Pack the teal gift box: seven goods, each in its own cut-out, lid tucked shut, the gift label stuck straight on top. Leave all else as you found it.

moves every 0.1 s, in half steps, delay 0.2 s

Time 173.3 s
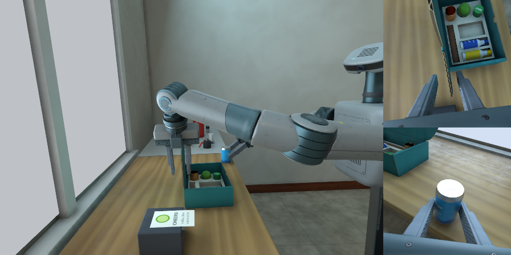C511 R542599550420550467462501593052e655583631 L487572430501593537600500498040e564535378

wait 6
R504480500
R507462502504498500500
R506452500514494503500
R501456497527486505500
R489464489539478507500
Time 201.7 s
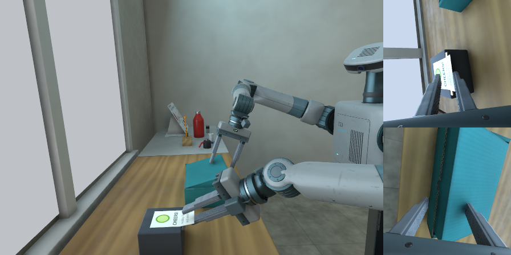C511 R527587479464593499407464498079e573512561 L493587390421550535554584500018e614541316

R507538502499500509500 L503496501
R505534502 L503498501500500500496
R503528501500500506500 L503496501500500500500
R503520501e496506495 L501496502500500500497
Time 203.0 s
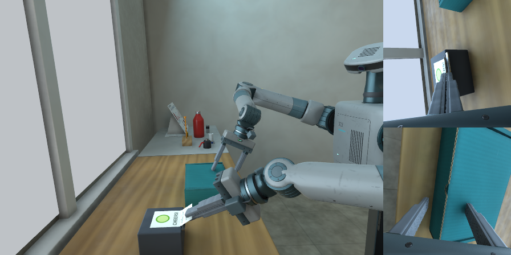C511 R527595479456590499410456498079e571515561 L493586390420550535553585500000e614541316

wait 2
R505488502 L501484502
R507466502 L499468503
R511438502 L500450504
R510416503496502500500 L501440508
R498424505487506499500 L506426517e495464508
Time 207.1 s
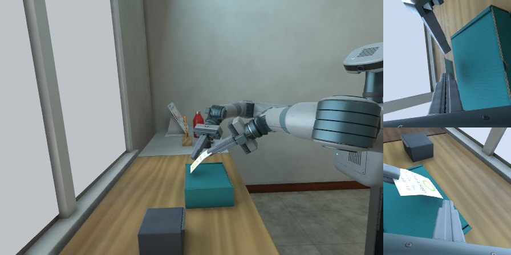C511 R497579486452564440422500563000e582541593 L513568467420550533553585501000e574523361

L502506499
L503520501
R503500490 L507532502500498500500
R503502473 L515540501
R502506454e477494468 L523542500
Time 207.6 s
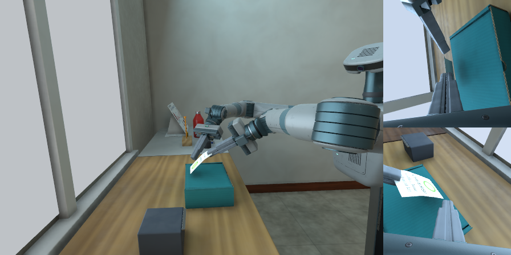C511 R498579486452564440422500563000e582541594 L513569467420550533553585501000e574524361

R503508439 L528542500
R501510435 L530544500
R502512437 L527544498e492528507
R502516444 L523546500
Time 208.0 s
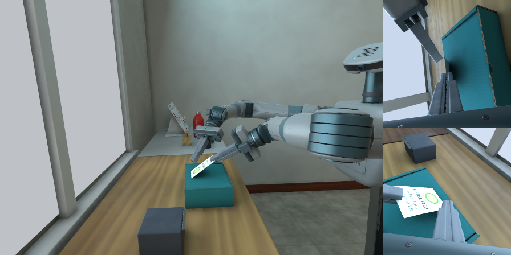C511 R498581479452564440422500563000e580540590 L516577467419550532553585501000e572529361

R503520452 L517546500
R503524463 L513538501
R503526473
R503528484
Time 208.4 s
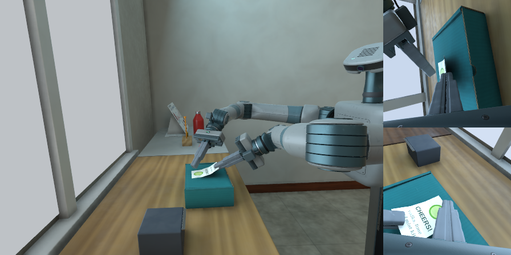C511 R498584470452564440422500563000e575541583 L520584467419550532553585501000e571534362

R504526492
R505522496
hold
L504498499500500500512
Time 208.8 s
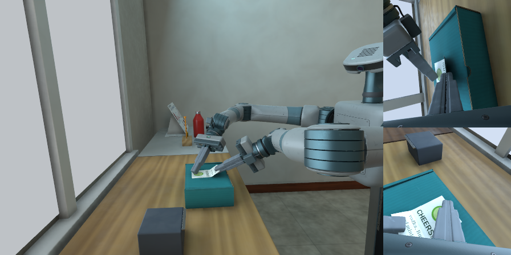C511 R498588467451564440422500563000e574543581 L520586467419550532553585501000e570536362

hold
L504498499
L500496500
L509494501
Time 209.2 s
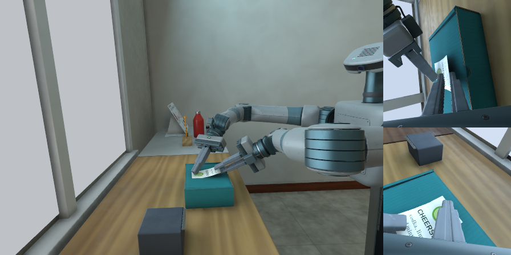C511 R498588467451563440422500563000e574544581 L520586467419550532553585501012e570536362

L526494501
L536494489
L533496468e516496468
L522500445e529498446
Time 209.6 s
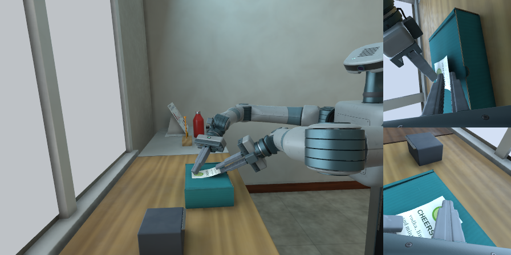C511 R498588467451563440422500563000e574544581 L522586467419550532553585501012e570536363

L512504429
L505508428500500500495
L501510435
L501512452500500500497
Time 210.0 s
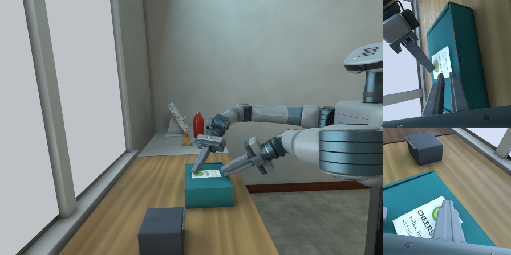C511 R498588467451563440422500563000e574544581 L526586458419550532553585501012e574536356

L500518472500500500497
L501518487
hold
hold
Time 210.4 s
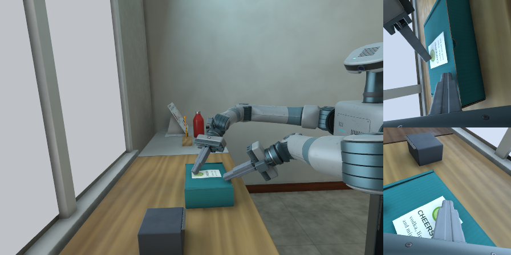C511 R498588467451563440422500563000e574544581 L526588451419549532553585501000e580538347

hold
hold
R517512500
R535512502
R552512502e511496517
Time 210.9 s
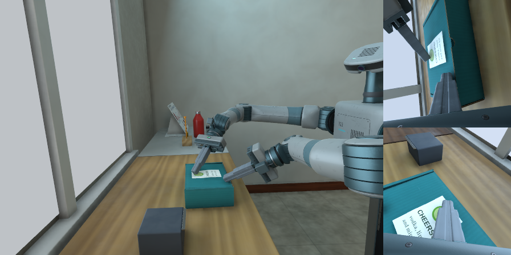C511 R498588467451563440422500563000e574544581 L526589451419549533552585501000e580540346

R561514503
R563514502
R566514501
R568516500
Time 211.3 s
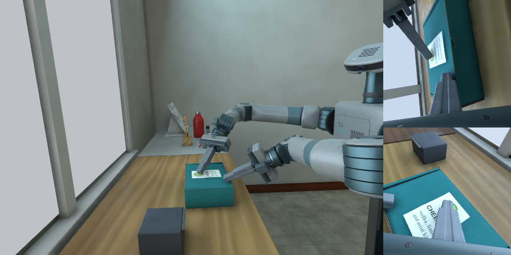C511 R504588467451563440422500563000e575544584 L526589451419549533552585501000e580540346

R568514500
R564514493
R555514486
R534512472e487498482
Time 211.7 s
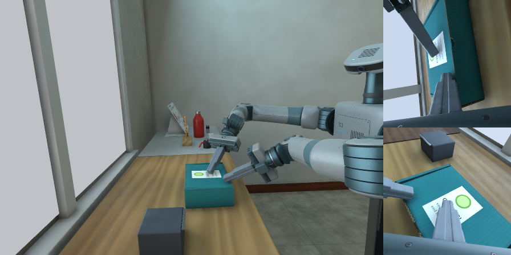C511 R515588468450563440423499563000e578545587 L526589451419549533552585501000e580540346

R509512462
R481512467
R458510479
R444510493
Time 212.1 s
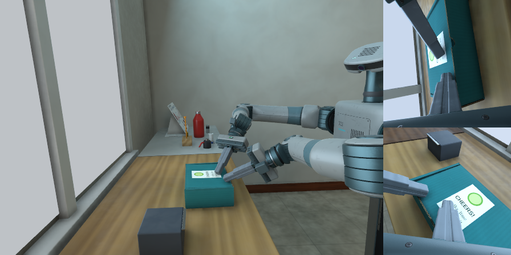C511 R521589464451563440422500563000e577545586 L526589451419549533552585501000e580539346

R437510498
R435510499
R436510500
R436510500e487496471
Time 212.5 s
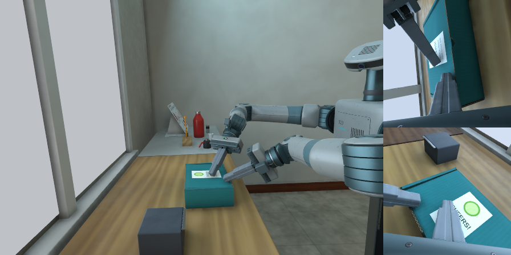C511 R513588461451563440422500563000e574544582 L526589451419549533552585501000e580539346

R437510502
R440510510
R448510520
R465510537
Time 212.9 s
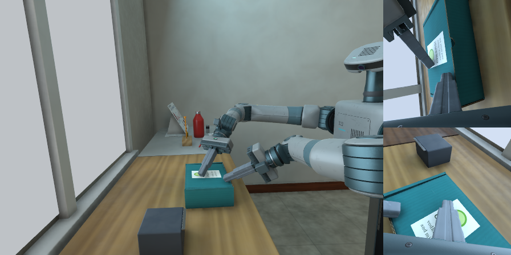C511 R503588461451563440422500563000e572544578 L526589451419549533552585501000e580540346

R483512551
R496512559
R509512559
R527512543e524498540
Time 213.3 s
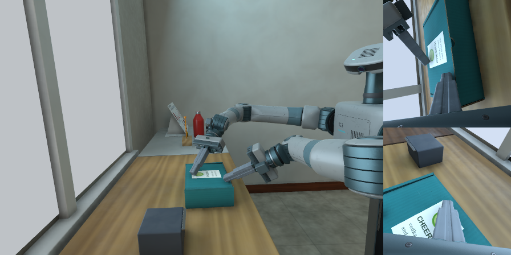C511 R496588466451563440422500563000e573544579 L526589451419549533552585502000e580540346

R545512528
R558514512
R564514506
R567514503
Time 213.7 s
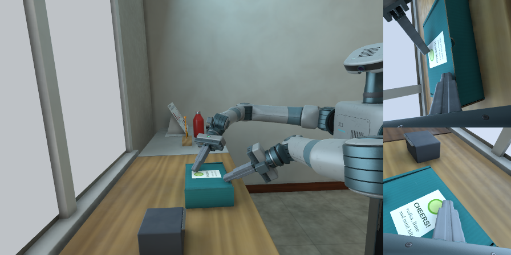C511 R499588473451563440422500563000e577544586 L526589451419549533552585501000e580540346

R567514503
R566514501
R566514501e513500518
R562514500e513498517
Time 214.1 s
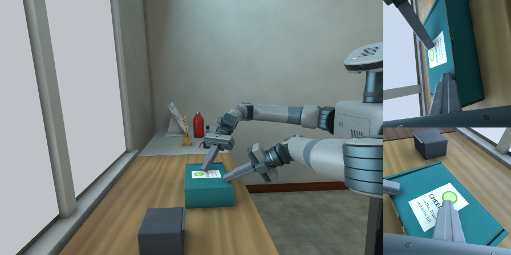C511 R509588474451563440422500563000e580544591 L526589451419549533552585501000e580540346

R558514500e509500514 Le499494503
R541512502e505506509
hold
R509512501
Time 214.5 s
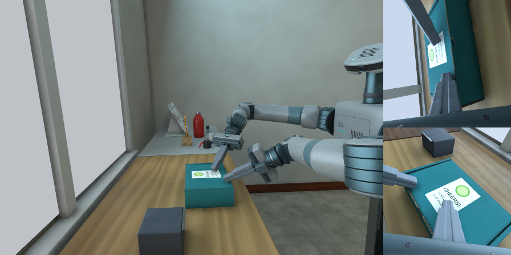C511 R519588474451563440422499563000e582544594 L526589451419549533552585501000e580540346

hold
hold
R509494501 L506486498
R516474503503500497500 L513468495
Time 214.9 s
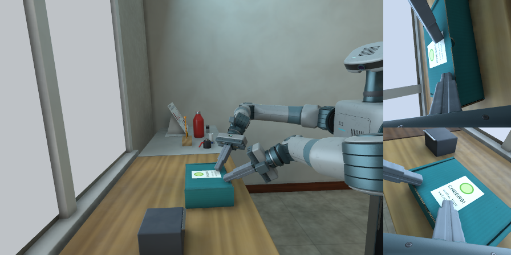C511 R522589474451563440422500563000e583545595 L526589451419549533552585502000e580539346

R523450517502500495500 L523446483498500494500
R530428536501500491500 L532430465499500492500
R535422566501500487500e548448548 L537424435499500485500
R537426593501500480540e566448563 L538428409499500481540
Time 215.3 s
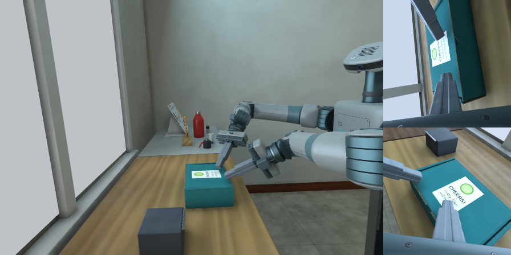C511 R524585475452564440422501563000e583542595 L528584449420550532554584501000e581536345

R536430606500498477540 L537432394500500477540
R534434609499498475540 L537436392502500476540e623460407
R529444594500498478520 L532444409500500478520e604472425
R524456574500500483500 L525458429502500482500e580482446
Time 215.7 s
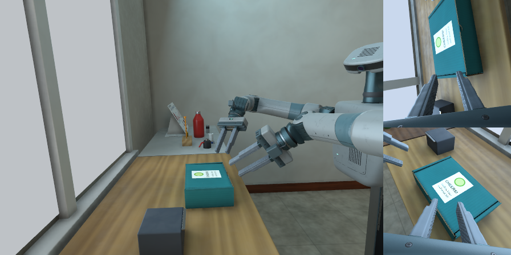C511 R529573490459569441423508563053e593534604 L534573435426559532562578501053e595526332

R515472546500500489500 L516474458
L509488478
R504496509
hold
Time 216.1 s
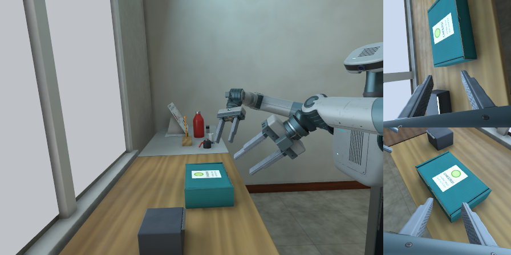C511 R532566501466573440424516563060e601532611 L537566424431565533569572501060e610523322

hold
hold
hold
hold
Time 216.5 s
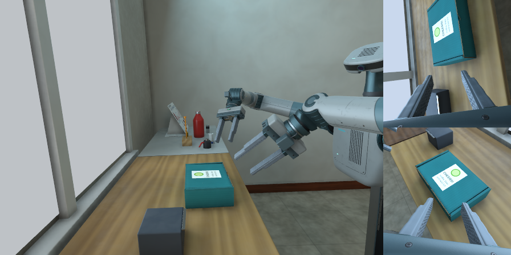C511 R532566502466573440424516563060e602532612 L537566423431565533569572502060e611522321

hold
R503500501
hold
hold
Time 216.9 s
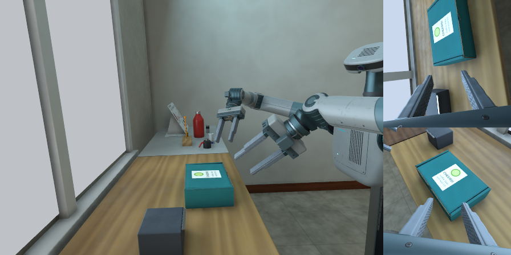C511 R532566502466573440424516563060e602532612 L538566423431565532569572502060e611522321

hold
hold
hold
hold
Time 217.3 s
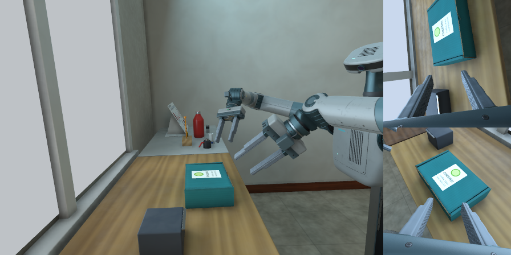C511 R532566502466573440424516563060e602532612 L538566423431565532569572502060e611522321

done
